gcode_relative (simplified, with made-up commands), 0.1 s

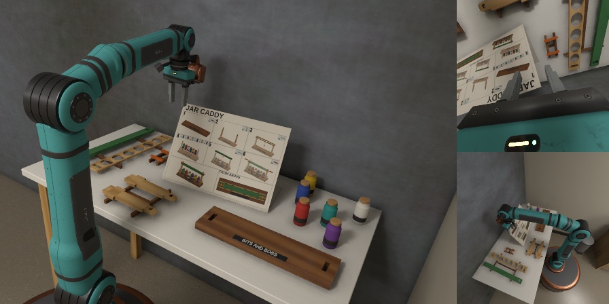R 581 98 286, 0 1 -100, 3 100 1, 48. Camera -428 -718 735, 78 45 -44, 54 -84 10

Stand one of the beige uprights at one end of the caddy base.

G91 G1 X-7.9 Y-5.8 Z-1.9 A0.7 B0.2 C-3.8 S48.3
